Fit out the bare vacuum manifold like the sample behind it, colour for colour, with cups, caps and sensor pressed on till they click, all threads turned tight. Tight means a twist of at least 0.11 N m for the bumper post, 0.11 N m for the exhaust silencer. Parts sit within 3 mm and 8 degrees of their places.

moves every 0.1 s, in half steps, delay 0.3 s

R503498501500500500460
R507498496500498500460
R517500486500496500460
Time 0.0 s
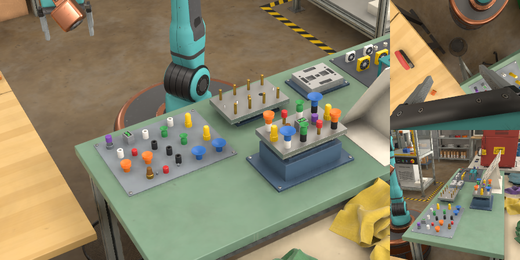C537 R404710652500600500599500511110

R538502467500490500460
R560506445500482500467
R581510426500472500500
R592512414500466500500
R597512410497460499500
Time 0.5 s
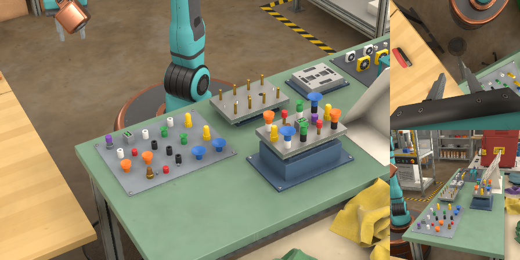C537 R407710648500600500599500514035

R598512407497458499500
R598512407499456498500
R600512405499454498500
R600512405499454498500
R600512405497454499500
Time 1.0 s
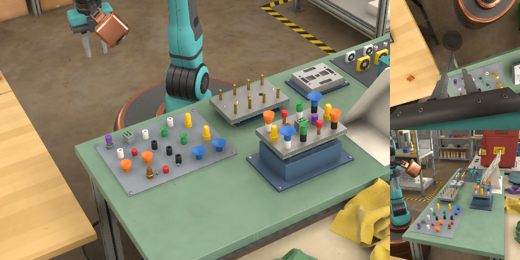C537 R426713630499600500592500540033

R598512407499458498500
R598512407499462498500
R589510417499468498500
R572508431499476498500
R550504452499484498500
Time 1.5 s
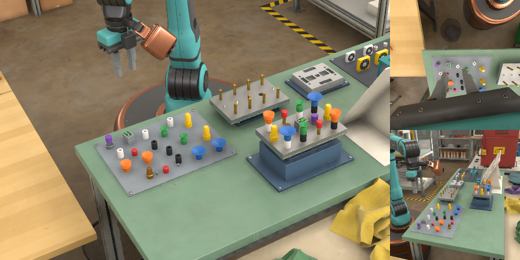C537 R447716609499600500574500567033

R531502471
R517500486498496501500
R509498495498498501500
hold
R501498502
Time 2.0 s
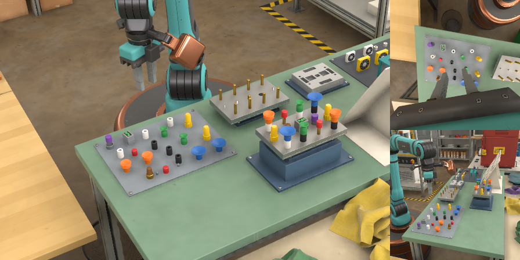C537 R460718597500600501563500577033

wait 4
R501496504
hold
hold
hold
R499502492500498500500
R500512479
R498528454500494500500
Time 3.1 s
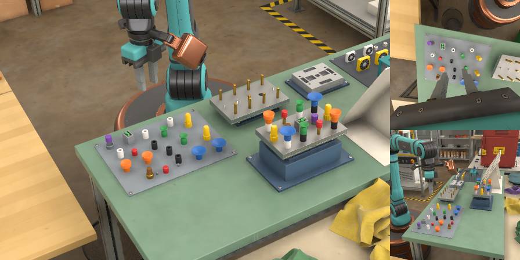C537 R460718597500600500563500578033

R497542432500490500500
R495552411500486500500
R493560401500484500500
R492564397500482500500
R493568399500484500500
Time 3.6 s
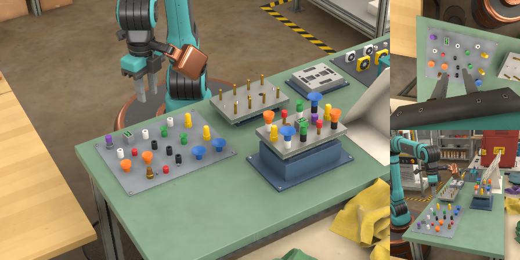C537 R460723588500600500560500580033

R494576409498486501500
R496580423498490501500
R499576450
R500562473
R499542490
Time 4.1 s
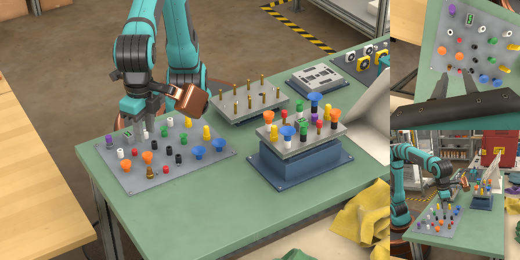C537 R458738567500600501550500587033

R499522498
R500510500
hold
hold
hold
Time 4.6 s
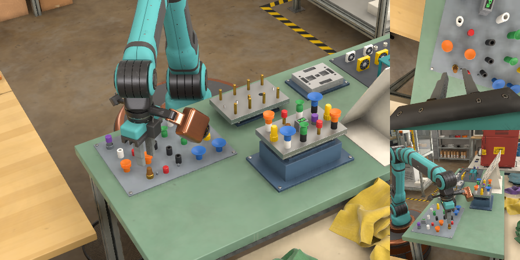C537 R458749562500600500549500587033

R503496501500460500500
R503496501500422500500
R501496502500392500500
R501498502500392500500
R501498502500422500500
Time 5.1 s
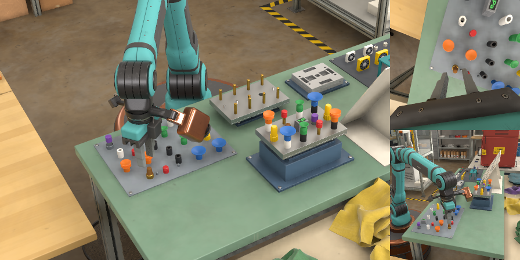C537 R458750562500600500539500592033

hold
hold
hold
R501496502500500500500
hold
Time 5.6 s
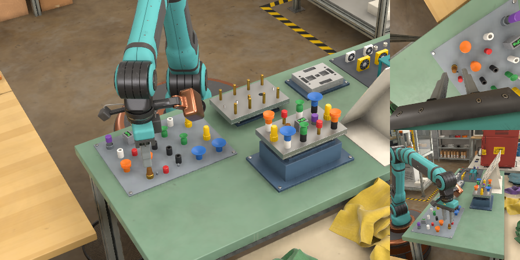C537 R458750562500600500481500598033

hold
R503508501
R504522501
R506542500
R506554500
R504552501
R503542501
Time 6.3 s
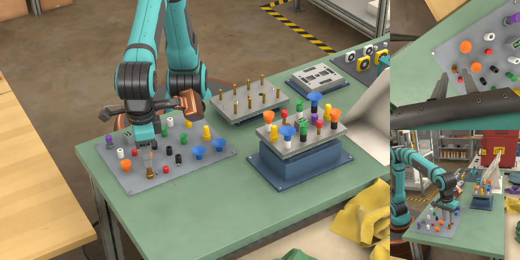C537 R458751561500600500481500598033

R501524502
hold
hold
R503498501500500500476
hold
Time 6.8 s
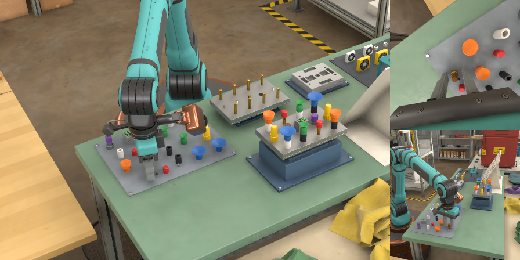C537 R459761561500600500481500598033

hold
hold
hold
hold
R501482502
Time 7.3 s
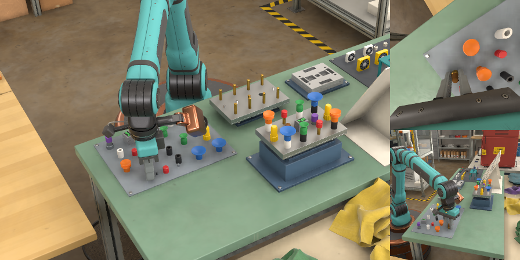C537 R459762561500600500481500598017

R502464506
R514438517
R529420533500502500500
R555428560500504500500
R575446583500508500500
R588466598500510500500
R592472603500512500500
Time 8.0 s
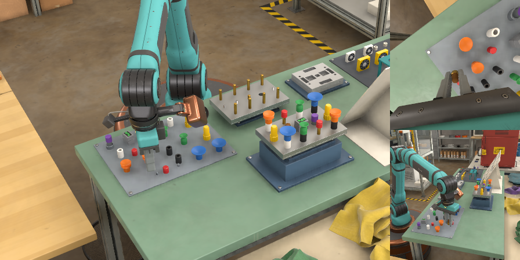C537 R461754563500600500481500598017

R592476605502514499500
R595476606502514499500
R594476604501514497500
R592476605499514498500
R592476605499514498500
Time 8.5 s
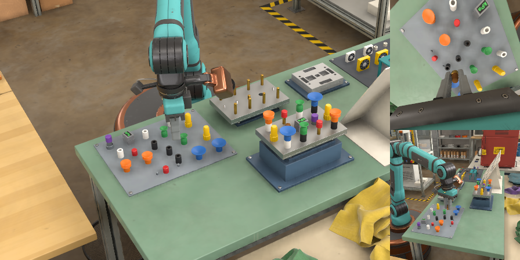C537 R478745582499600500489500599017

R592476605500514500500
R594476604502514499500
R592480605502512499500
R589494600501510497500
R579514590499508498500
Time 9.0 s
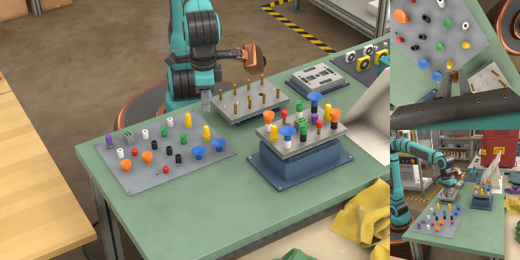C537 R498741604499600499499501600017

R556538562
R530554534
R509548514
R501532504
hold
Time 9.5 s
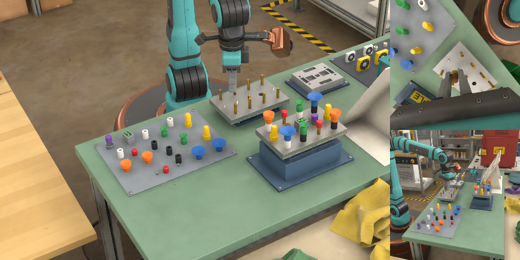C537 R515741624499600499507501600017

hold
hold
hold
R501506497
R502514493
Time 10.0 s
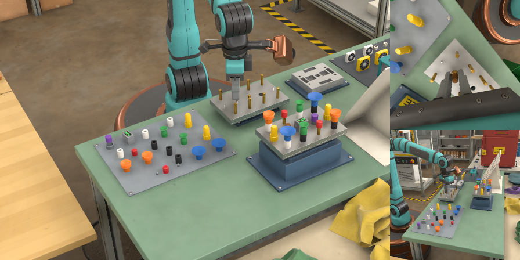C537 R517748625500600500507500600017

R502520493
R501520497
hold
R500508500
hold
hold
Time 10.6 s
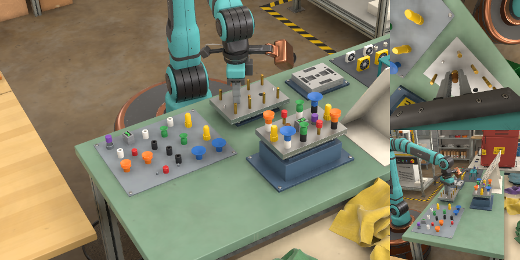C537 R517751625500600501507499600017

R500504500500546500500
R500504500500592500500
R500504500500628500500
R500504500498636501500
R500504500498640501500
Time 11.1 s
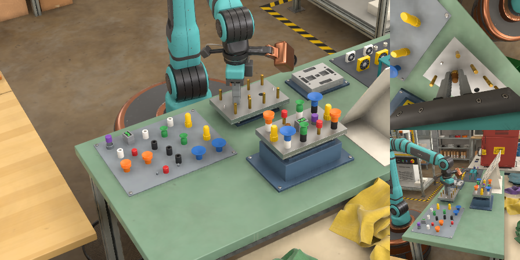C537 R517752624500600500519500598017

R500504500498640501500
R500504500498640501500
R500504500498640501500
R500504500499640503500
R498504501499640503500
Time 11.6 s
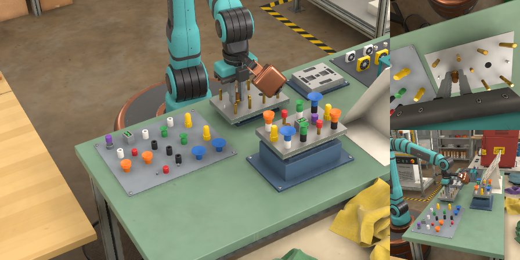C537 R517752625500600501593499536017

R498504501499640503500
R498504501501640502500
R498504501501640502500
R498504501501640502500
R498504501501640502500
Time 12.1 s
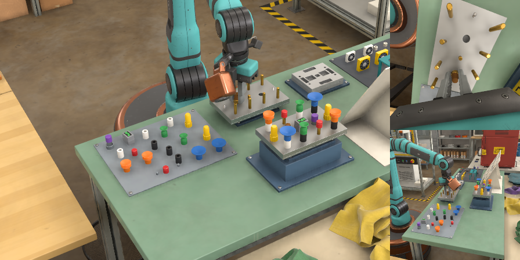C537 R517752625500600500579500438017

R498504501501640502500
R498504501501640502500
R498504501501640502500
R498504501500640500500
R498504501500632500500
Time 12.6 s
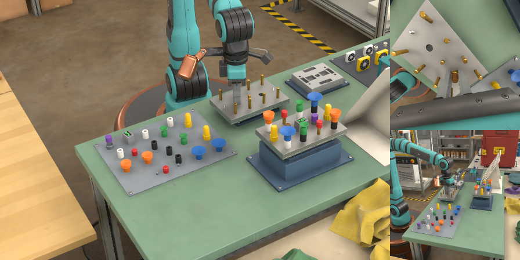C537 R517752624500600500487500401017

R498502501502594499500
R498502501502550499500
hold
hold
hold
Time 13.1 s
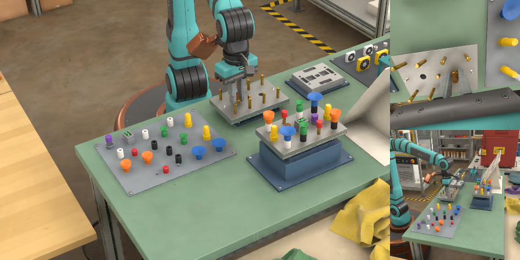C537 R517752624500600500415500448017

hold
R498502501500500500510
R498502501500500500509
hold
hold
R501498502498476501500
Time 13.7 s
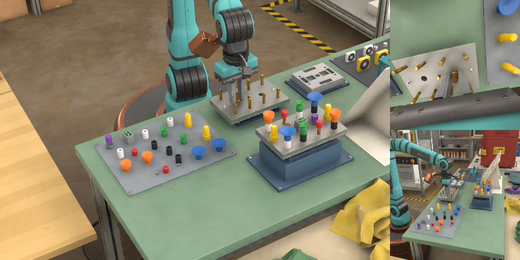C537 R517752624500600500413500451026

R501498502500432500500
R501498502500390500500
R499496503500368500500
R499498503500360500500
R499498503499360498500
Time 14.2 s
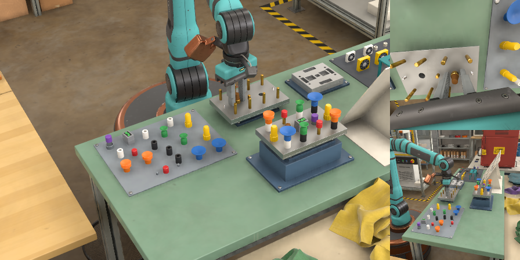C537 R517753624500600500426500433026

R501498502499360498500
R499498503497360499500
R499496503498360501500
R499498503498360501500
R500498500499360498500
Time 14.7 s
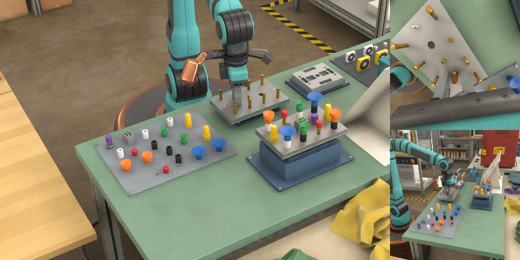C537 R517753624500600501519501402026

R500498500499360498500
R498496501499360498500
R499496503499360498500
R499498503499360498500
R499498503499360498500
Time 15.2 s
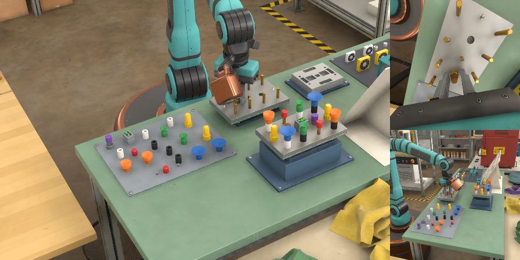C537 R517753624500600501594501467026

R499498503499360498500
R499498503499360498500
R501498502500360500500
R500498500500360500500
R500498500500360500500
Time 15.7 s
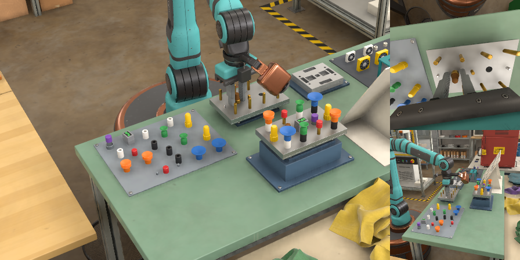C537 R517752624500600500576500565026

R498498501502360499500
R499498503502360499500
R499496503502360499500
R499496503500360500500
R499498503500360500500
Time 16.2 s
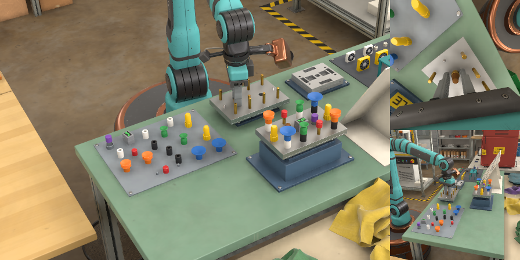C537 R517753624500600500482500598026

R501498502500360500500
R500498500500362500500
R500498500500386500500
R499498503501430502500
R499498503501470502500
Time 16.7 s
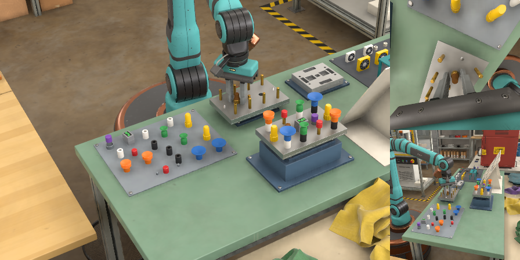C537 R517753624500600500406500534026

hold
R501498502500500500483
hold
hold
hold
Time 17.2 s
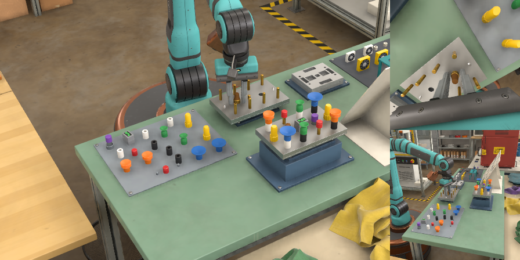C537 R517753624500600500400500493026

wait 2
R499498503500544500500
R498498501500590500500
R499498503500626500500
R499498503500634500500
R501498502500636500500
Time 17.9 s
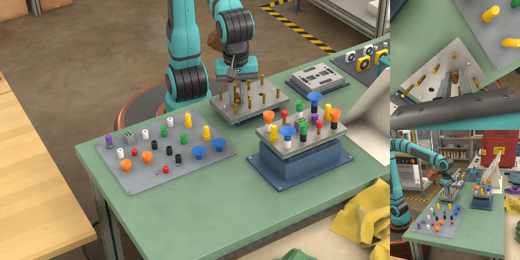C537 R517753624500600500400500498018

R501498502500636500500
R501498502500638500500
R501498502500638500500
R500498500498638501500
R500498500498636501500
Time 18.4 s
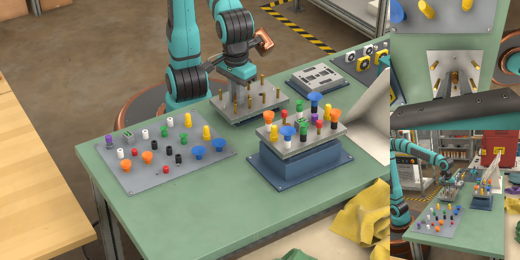C537 R517753624500600500442500581018

R500496500498636501500
R500496500498636501500
R500496500498638501500
R500496500498638501500
R500496500498638501500
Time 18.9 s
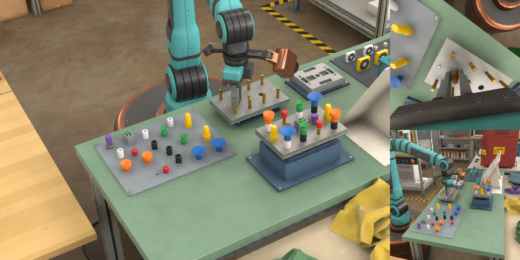C537 R517753625500600501539499592018

R500496500498636501500
R500496500498636501500
R500496500499636503500
R500496500499638503500
R500496500499638503500
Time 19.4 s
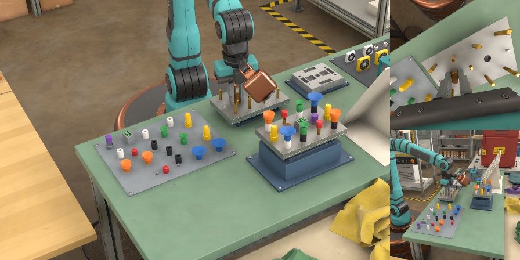C537 R517753625500600501599499514018

R498496501499638503500
R498496501501636502500
R498496501501636502500
R498496501501636502500
R498496501501638502500
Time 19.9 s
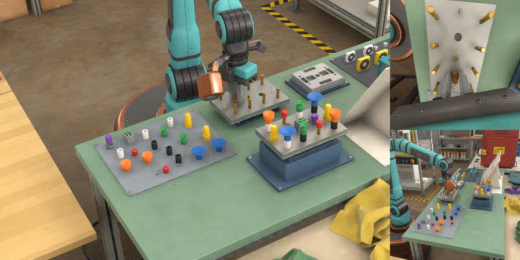C537 R517753625501600500564500423018

R498496501501638502500
R498496501502638499500
R498496501502636499500
R498496501500616500500
R498496501500574500500
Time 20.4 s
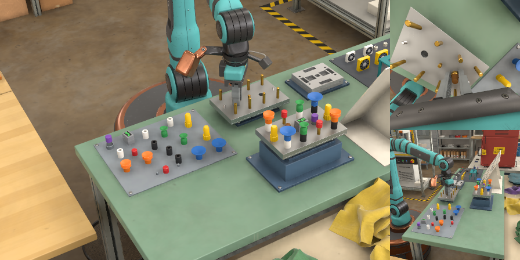C537 R517753624500600499468499405018

hold
hold
hold
hold
R499496503500500500510
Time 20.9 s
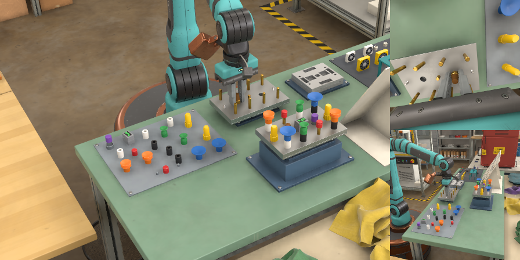C537 R517753624500600500413500451018

R499496503500500500508
hold
hold
R500498500500494500500
R500498500500458500500
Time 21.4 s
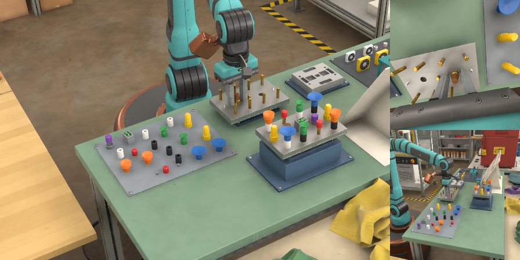C537 R517753624500600500413500451026

R501498502500412500500
R499498503500378500500
R499498503500364500500
R499498503500360500500
R501498502500360500500
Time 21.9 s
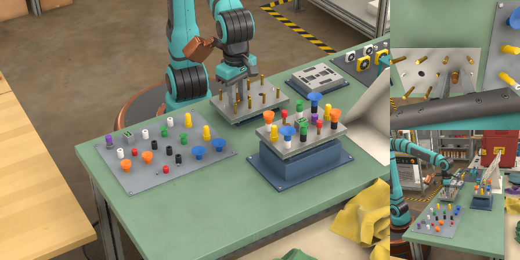C537 R517753624500600500431500427026

R499498503500360500500
R499496503500360500500
R499496503497360499500
R501498502497360499500
R499498503499360498500
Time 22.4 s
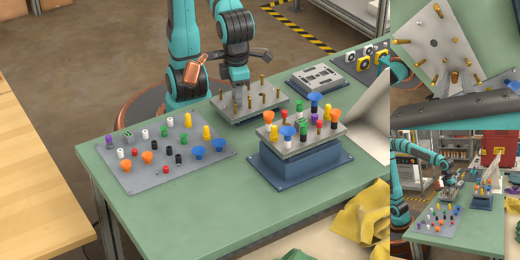C537 R517753624500600501527501404026

R498498501499360498500
R498498501499360498500
R498498501499360498500
R501498502499360498500
R501498502500360500500
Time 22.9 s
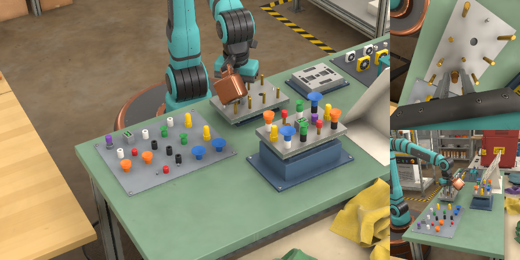C537 R517753624500600500597500475026

R501498502500360500500
R499498503499360498500
R498496501499360498500
R498496501499360498500
R498498501500360500500
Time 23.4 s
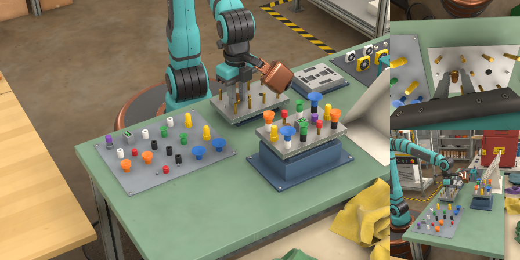C537 R517753624499600500570501571026

R499498503502360499500
R499498503502360499500
R501498502502360499500
R501498502500360500500
R501498502500360500500
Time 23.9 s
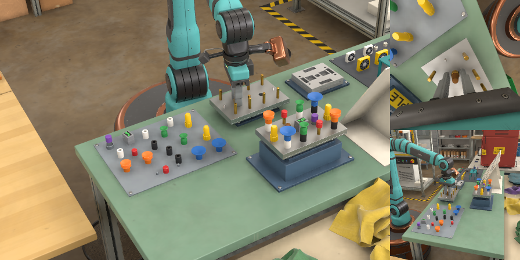C537 R517753624500600500473500596026

R499498503500362500500
R498498501500366500500
R498498501501402502500
R500498500499446503500
hold
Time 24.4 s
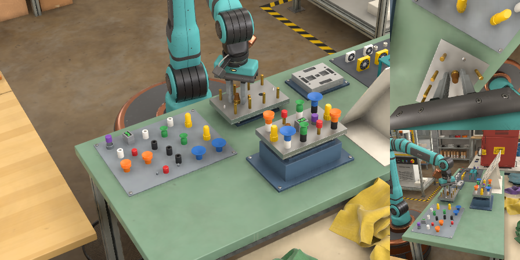C537 R517753624501600500403501526026

R499496503500498500483
R499496503
hold
R499498503500500500500
hold
